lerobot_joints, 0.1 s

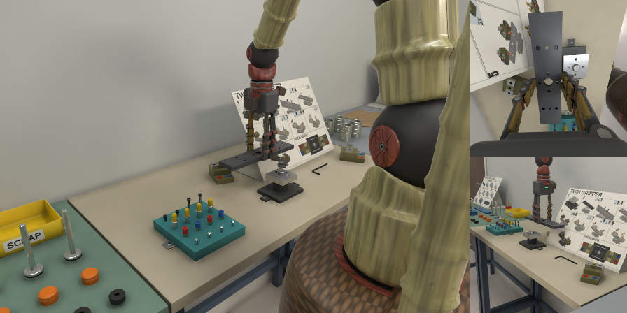R joints 35 18 28 92 0 41 -115, 500 -330 121, 0 0 -100, -98 19 0, 57. Torso joints 262. Camera -35 507 504, 55 -74 -38, -80 -60 1
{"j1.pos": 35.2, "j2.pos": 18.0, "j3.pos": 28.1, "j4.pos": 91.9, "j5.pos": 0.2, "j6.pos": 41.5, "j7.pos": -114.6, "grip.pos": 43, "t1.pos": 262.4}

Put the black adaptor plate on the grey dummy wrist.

{"j1.pos": 35.3, "j2.pos": 18.2, "j3.pos": 28.6, "j4.pos": 92.0, "j5.pos": 0.3, "j6.pos": 40.2, "j7.pos": -115.1, "grip.pos": 36, "t1.pos": 262.6}
